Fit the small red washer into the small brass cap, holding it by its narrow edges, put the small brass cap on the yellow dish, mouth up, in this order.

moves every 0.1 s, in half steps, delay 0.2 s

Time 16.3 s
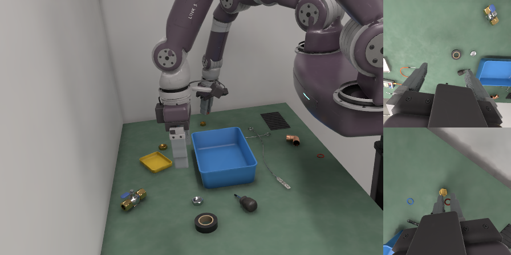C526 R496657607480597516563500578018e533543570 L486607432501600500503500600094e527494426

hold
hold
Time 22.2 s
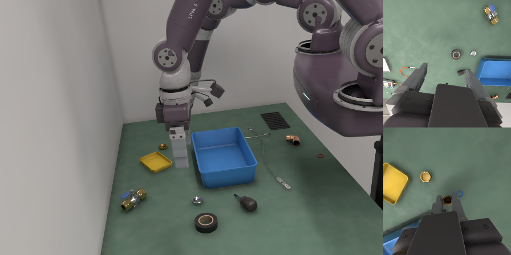C526 R470658567475597505515499599023e516543546 L486607432501600500503500600094e527494426

R449506408500476502500
R451504414498476502500
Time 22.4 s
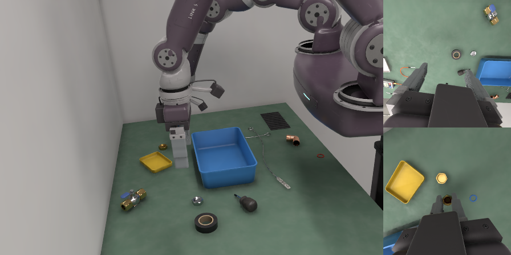C526 R465659557475597502507499600023e513545540 L486607432501600500503500600094e527494426

R456504421498478500500
R465504435498478500500
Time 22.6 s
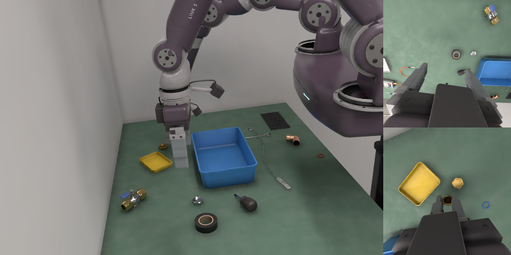C526 R459660548474597500498499600023e511547535 L486607432501600500503500600094e527494426

R472502446500478502500
R481500461500482502500
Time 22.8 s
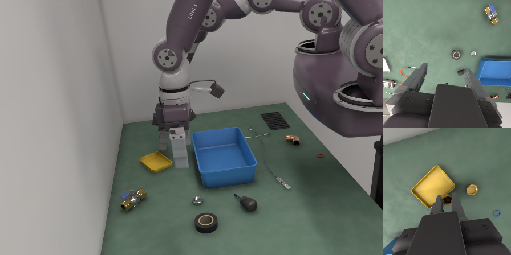C526 R455660542475597498492500600023e510548532 L486607432501600500503500600094e528494426

R488498475498486500500
R495498488
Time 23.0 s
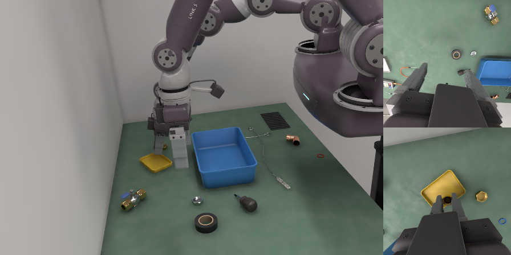C526 R451661535475597496482499598023e508551528 L486607432501600500503500600094e528494426

hold
R502498500500500502500
